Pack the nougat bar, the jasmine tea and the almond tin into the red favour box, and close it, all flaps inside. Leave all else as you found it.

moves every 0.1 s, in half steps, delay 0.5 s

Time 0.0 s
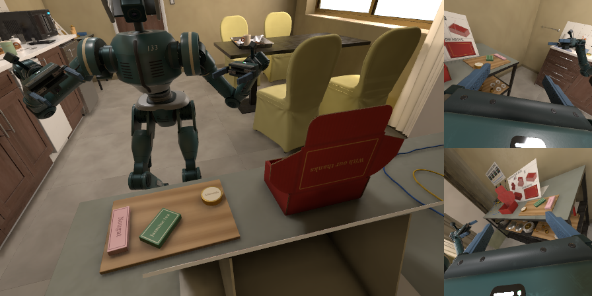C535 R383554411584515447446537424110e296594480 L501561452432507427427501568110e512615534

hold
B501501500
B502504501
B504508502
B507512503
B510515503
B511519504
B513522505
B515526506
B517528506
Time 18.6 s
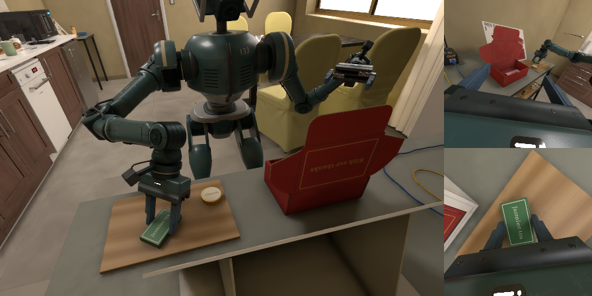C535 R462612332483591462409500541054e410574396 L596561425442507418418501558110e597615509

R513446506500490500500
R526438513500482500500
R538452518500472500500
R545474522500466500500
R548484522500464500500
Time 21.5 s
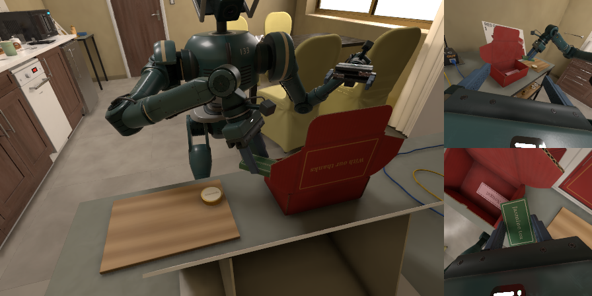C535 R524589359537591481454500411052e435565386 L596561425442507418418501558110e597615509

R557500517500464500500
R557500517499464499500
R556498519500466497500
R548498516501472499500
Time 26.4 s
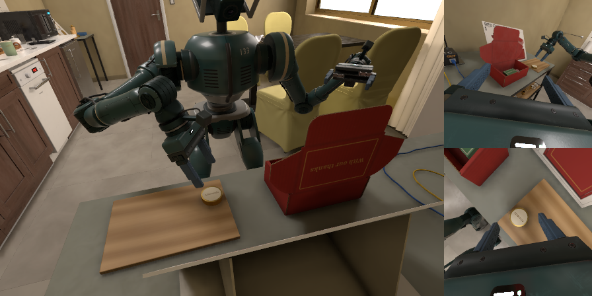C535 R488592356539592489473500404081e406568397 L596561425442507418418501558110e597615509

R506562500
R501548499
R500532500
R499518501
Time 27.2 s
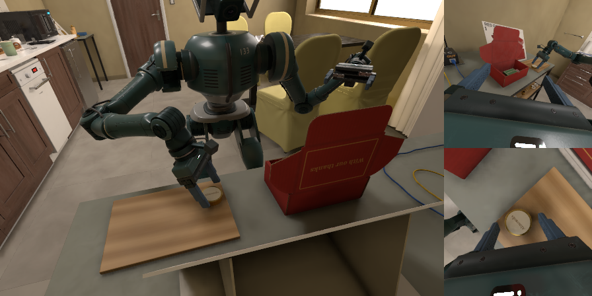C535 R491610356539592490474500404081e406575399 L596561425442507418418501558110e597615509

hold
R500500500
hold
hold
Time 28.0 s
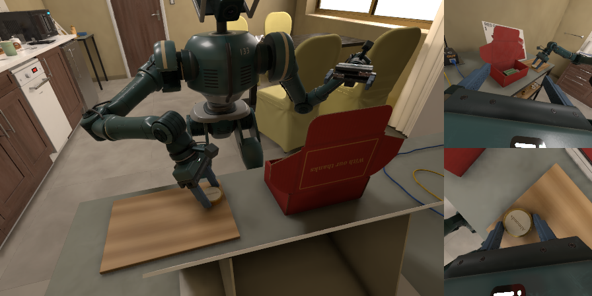C535 R491612356539592490474500404062e406576399 L596561425442507418418501558110e597615509

R503464500 L492498482500518500460
R521440503500496500500 L489498474500526500460
R541428508501490501500 L487498469501532499460
R566436511501482501500 L488498465504532496460
R587452514500478500500 L488500462505530491460
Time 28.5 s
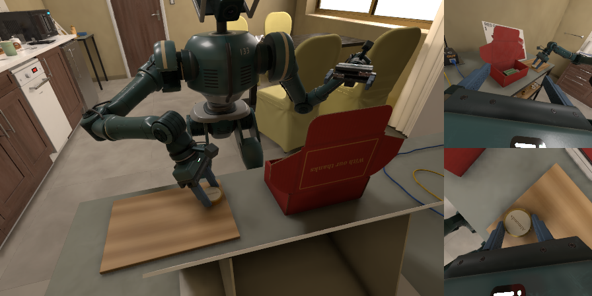C535 R491612356539592490474500404056e406576399 L596561425442507418418501558110e597615509

R596460517499476499500 L489500458508526485460
R598464516499476499500 L492504458512520478466
R600470518500476500500 L495506458513514474500
R600476521500476500500 L498506460513510471500
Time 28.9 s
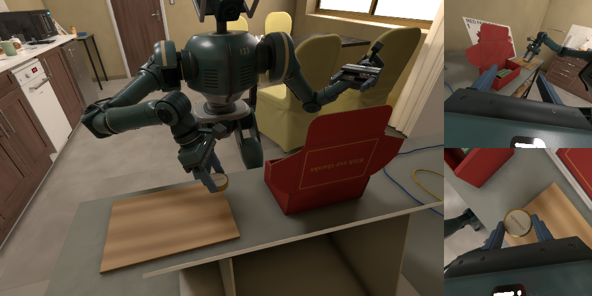C535 R497599357539592492478500402056e410572395 L594560419426508433433502574078e605611503

R600484521499478499500 L500506462514508470500
R602492522499480499500 L500506465513506468500
R599498522499482499500 L500506465511506470500e538408485
R593504522500482500500 L500506467511506473500e532402483
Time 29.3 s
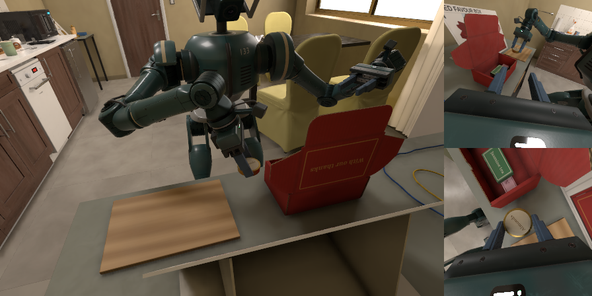C535 R518590360539592499497500400056e428567388 L592561410417523449448503585042e618600494

R580504519500484500500 L501504472510504477500e519430476
R566504517500488497500 L503504476508502480500e507470463
R540502509500494497500 L501502484504502487500e501492469
R514500502 Le499500486
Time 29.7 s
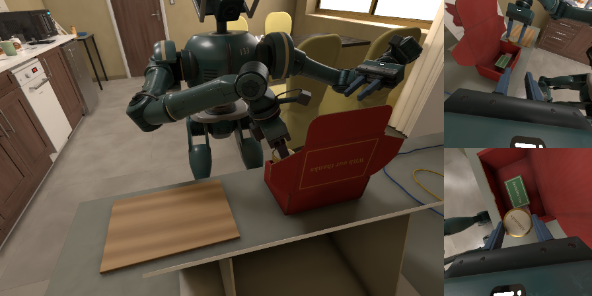C535 R540587365539592506513500401056e449562386 L591562402422546457455506589030e629582488

R503498500
hold
R500502500 L499500499500500500500
R502514491
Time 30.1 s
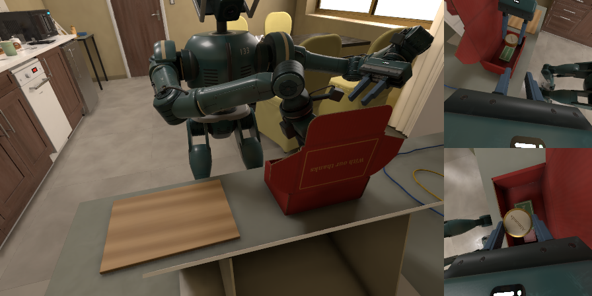C535 R557588369538592510524500403056e466559388 L592563396430561463459507591030e633568482

R505532483
R506548481
R504558487
R502556491
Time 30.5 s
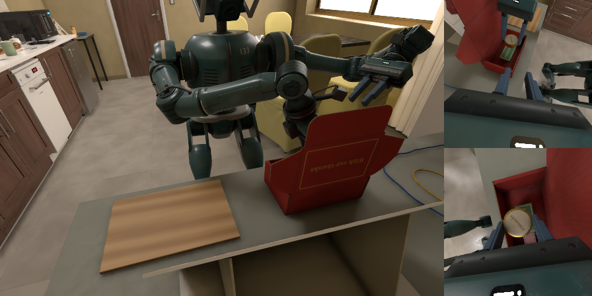C535 R557588369539592510524500403056e468559389 L592563396430562464459507591030e633568481

R501548496
R500534497
R500520500500502500518
R500508500
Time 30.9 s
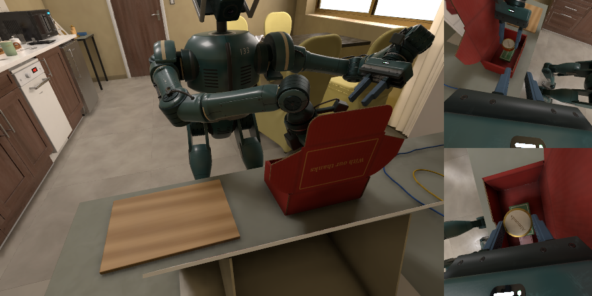C535 R558596366538592510524501403056e470561390 L592563396431562464459507591030e633568480

hold
hold
hold
hold
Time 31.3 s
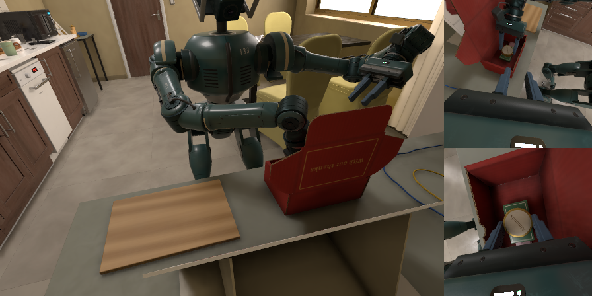C535 R559606365539592510524500403056e470566390 L592563396430562464459507591030e633568480

R500484500 L502502491504502493500
R499462501 L501502482506504484500
R495434506 L499504472510506477500
R486416506 L501504466513506471500
R459420495501498496500 L503504464514506470500
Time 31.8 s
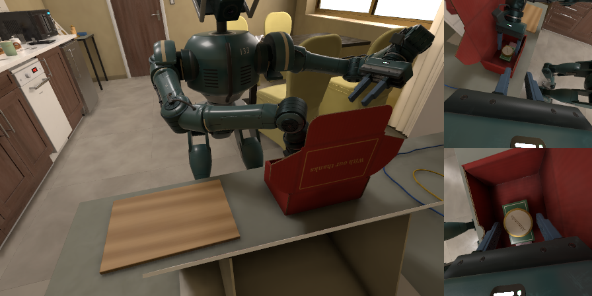C535 R559606365539592510524500403074e469567390 L592563396430562464459507591030e633568480

R431438481502498491460 L503504464514506470500e482478427
R415452472502500489460 L501504463513506468500e484464437
R411458470502500489460 L503502464513506468500e482458440
R411460470504500487466e423512492 L505502464514508470500e477458444
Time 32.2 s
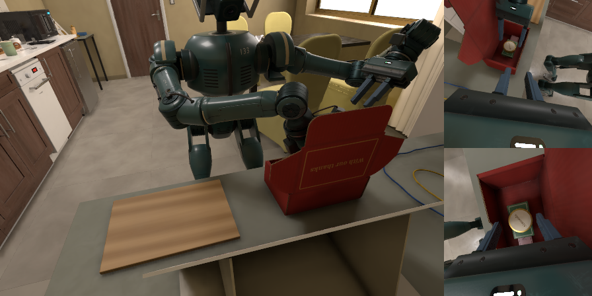C535 R558596366539592510523500403074e469563390 L592564391438573470463507592030e632569470

R411462468504500487500 L505502464513508471500e476456446
R411464468504500490500 L505502459511506470500e472458448
R416460464504500490500 L509500451511506470500
R439466445502498491500 L514498434511506473500
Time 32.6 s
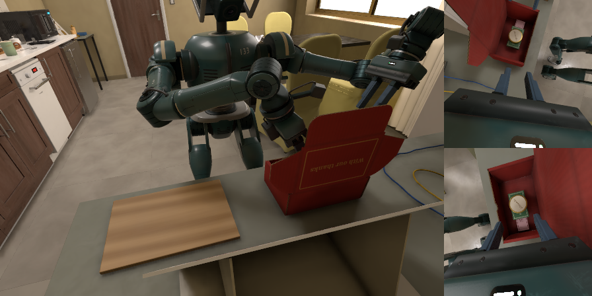C535 R543582362545589511524500403059e456559386 L593564383456588480468505595030e628565454

R465474425503498494500 L517498418510504477500e443430438
R494484427 L519496423505502486500e447430452
R508492437 L518492441e457448469
R511496464 L510496468
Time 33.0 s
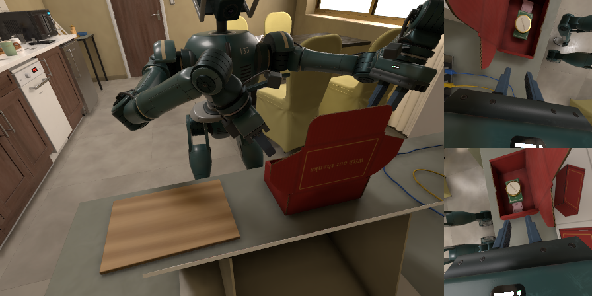C535 R525575355552585512523500403030e440561385 L594565376474596490473502596030e622555441

R505500488497502500500
R501502499 L500502497499500499500
hold
hold
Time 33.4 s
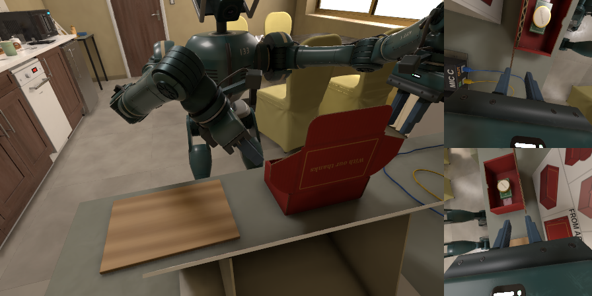C535 R517569340556582515524501403030e441555385 L597563359490599499476499597030e610542428

R511520502 L496514502499498501500
R524540503 L493530502e515506513
R533550505 L493542499500498500500
R531548507500502500500 L493546499
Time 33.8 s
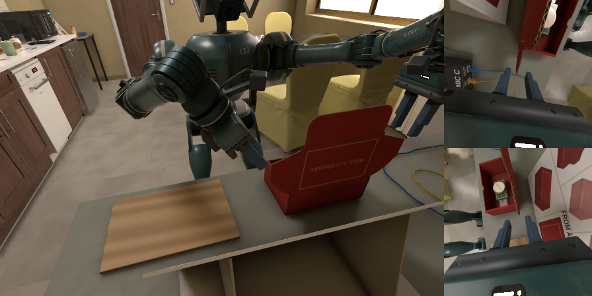C535 R518568337556582514524500403030e445552385 L598563356490599498476499597030e607539426

R526540507 L494542500
R520530505 L497532500
R511516502 L500518500
L500506500
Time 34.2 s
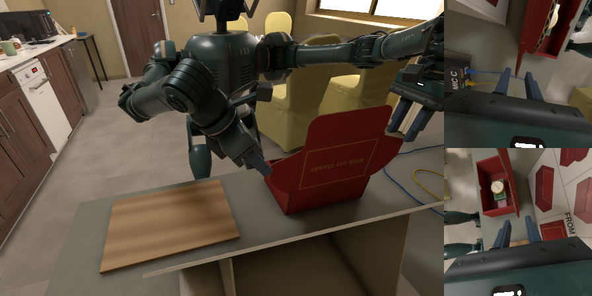C535 R520573337556582514524500403030e446555385 L597567356490599497476500597030e609540427

hold
R500500500500500500470 L500498500500500500470
L500500500
hold
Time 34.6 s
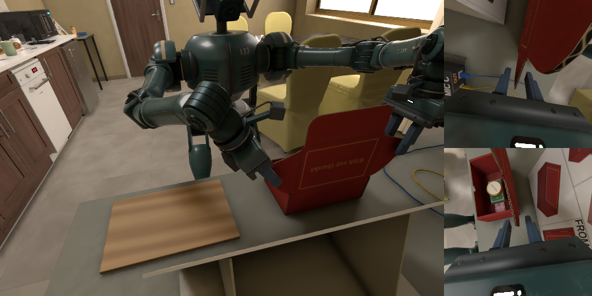C535 R526582339556582513523500403030e448559385 L596575356490599497475500597030e611544428

hold
hold
hold
hold
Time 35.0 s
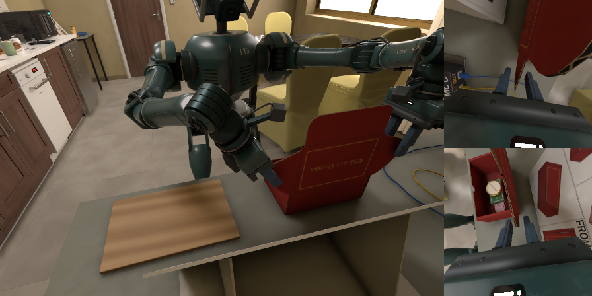C535 R526582339556582513523500403024e448560385 L596576356490599497475500597030e611544428

hold
hold
hold
hold
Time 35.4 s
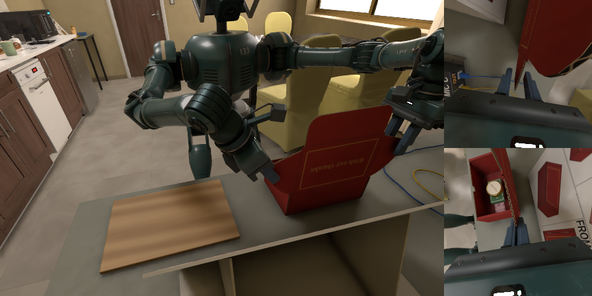C535 R527582339556582513523500403002e448560385 L596576356490599497475500597021e611544428

hold
R499500504500510500500 L499500504500490500500
R498500509500520500500 L498500509500480500500
R498500511500528500500 L495500512500472500500
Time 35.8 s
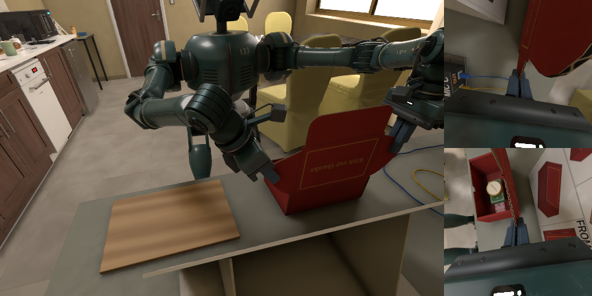C535 R527582339556582513523500403002e448560385 L596576356490599497475500597002e611544428

R498500514500534500500 L495500512501466501500
R499500516500538500500 L492502512501464501500
R501502517500538500500 L492502512501462501500
R502502515501538501500 L492502512501462501500
R504502517501536501500 L491502510503462500500
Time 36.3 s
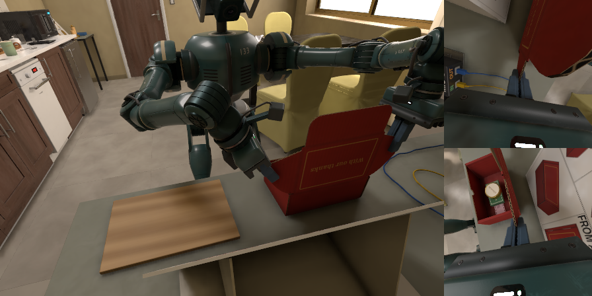C535 R526582340557582509516500401002e445562385 L596576357490599496468501595002e612544429

R505504515501536501500 L491502510503462500500
R506504517501538501500 L489504509500462500500
R508504515501538501500 L489504509501462499500
R508504515501536501500 L489504506503462500500
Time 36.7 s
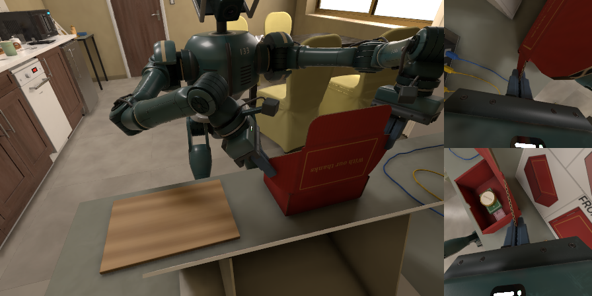C535 R526582344557582491485500401002e437565386 L594576360492599493441501581002e615545432

R509504514503536503500e518500498 L489502506503462500500
R511504512503538503500e524500497 L487502505503462500500
R511504512501538501500 L487504505501464499500
R512506511501538501500 L487504505501464499500
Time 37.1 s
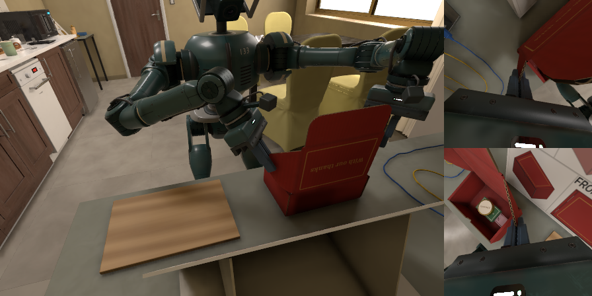C535 R527582347553581475457500410002e433565387 L592576362494599491420501560002e617545434

R513504509503538503500 L486502504501462499500
R515506511503538503500 L486504504501462499500
R513508512497536500500 L486504504496464499500
R513510512494534497500 L485506505491466498500
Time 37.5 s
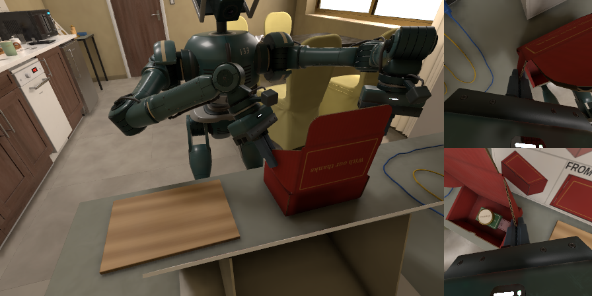C535 R529582350544581461434500425002e436565386 L589576363496599490406500535002e617545435

R513512512491534498500 L485508508489466498500
R512514514490534496500 L485510508486466498500
R509516514484530494500e528500501 L486512509481472497500e517500520
R508520515480524492500e518490501 L486514512476476497500
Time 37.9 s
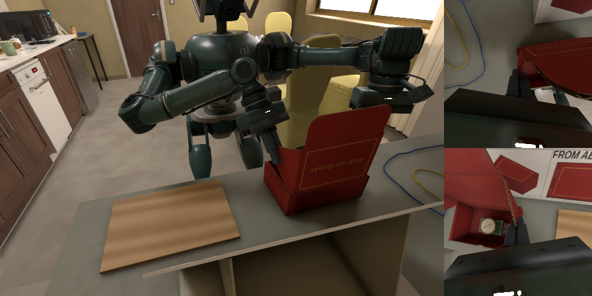C535 R532582353533581451417500444002e443564386 L587576364499599489401500511002e617545435

R506522514476518491500e511486499 L489518515473482497500
R504524514473512491500e508486500 L491520516470490494500
R499526513470506492500e504476498 L492522517469496493500
R498528514467502495500e507472498 L494524519469498493500
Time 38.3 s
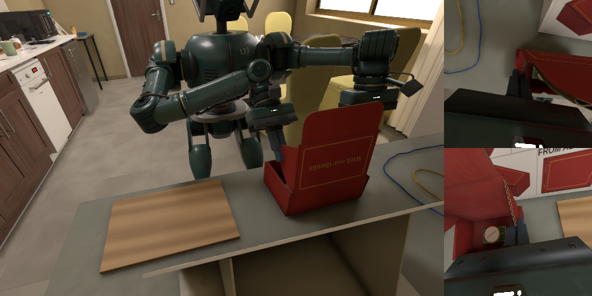C535 R535584356520574435405500470002e451564386 L583577366505597478402501482002e619546437

R496528510470498497500e508476500 L497524516471502490500
R496526507472496499500e511480499 L498522514474506490500e509510517
R497522506476496500500e521466503 L498520511478506491500e511516526
R499518504482498502500e531448504 L499516510484506494500
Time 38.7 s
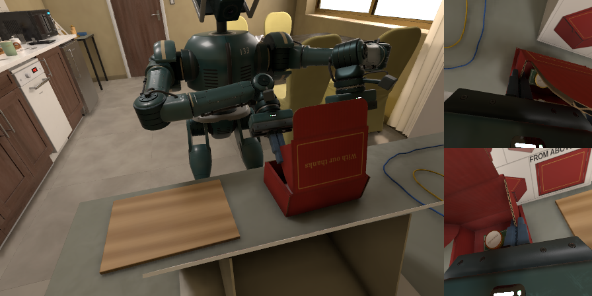C535 R536587359517558420402503481002e453562386 L581580368511590459404499471002e624548445

R499512501e527464506
R500506500499500504500
hold
hold
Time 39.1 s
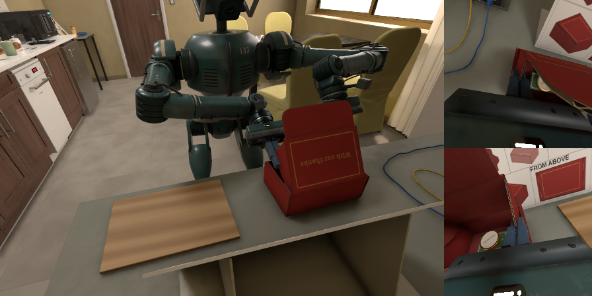C535 R535593361521533408402503478002e454556386 L581586372518575436404499472002e629552453

L497502500503500500520
hold
hold
hold
